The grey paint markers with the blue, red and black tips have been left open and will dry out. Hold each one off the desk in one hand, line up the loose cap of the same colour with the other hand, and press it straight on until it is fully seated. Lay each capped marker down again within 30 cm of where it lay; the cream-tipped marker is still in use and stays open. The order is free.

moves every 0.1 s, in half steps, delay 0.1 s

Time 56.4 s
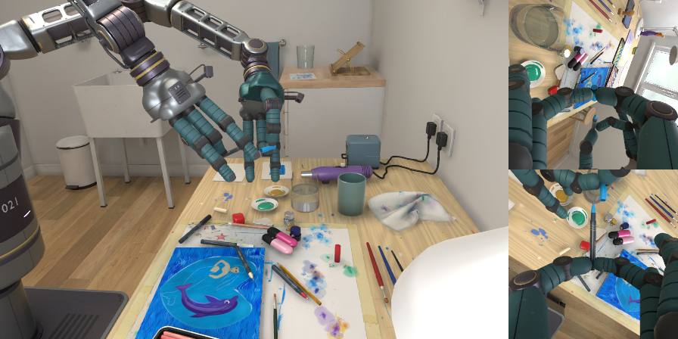C523 R475584469549587502547475415002t500483708i537624733m500513711r463623732e350437496 L508582485510556418518418446003t500519709i537367730m500487711r463376732e403491595

R502494495492508511500t500507496m500487492 L483482511
R499496494494506510500t500508495m500486491 L486484507
R499496494t500509494m500484490 L490488503
R498496496498502501500t500511494m500482489
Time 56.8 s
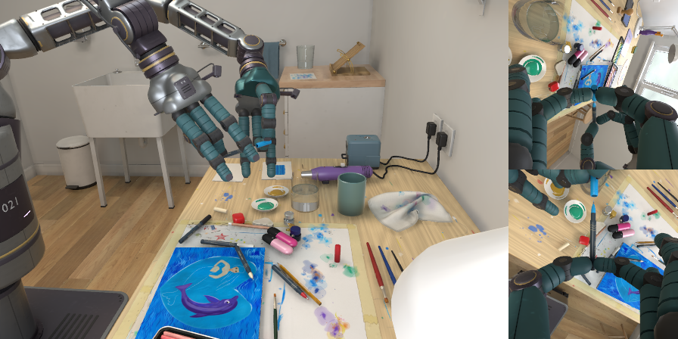C523 R475583469543590497545475414002t500483708i537624733m500513711r463625732e350444507 L505580487510556418518418446003t500519709i537367730m500487711r463376732e400488598

Rr500499500
R497496499t500508495i500499500m500486491r500498501
hold
Rt500505497i500498501m500491495r500498501
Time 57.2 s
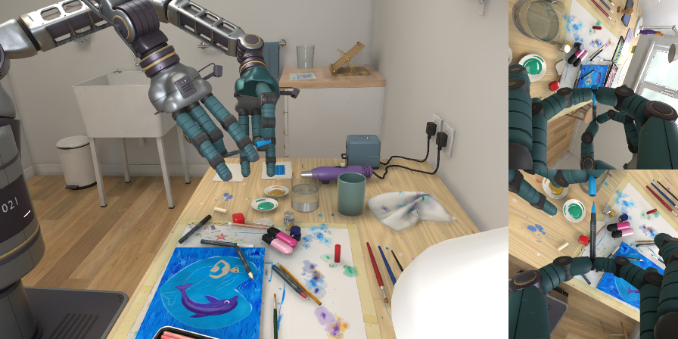C523 R475583468543590496544475414002t500483708i537622733m500513711r463623733e350444508 L506580487510556418518418446003t500519709i537367730m500487711r463376732e401488598

Ri500500501r500499500
Ri500501500r500501500
R498498496 Lm500512492
hold
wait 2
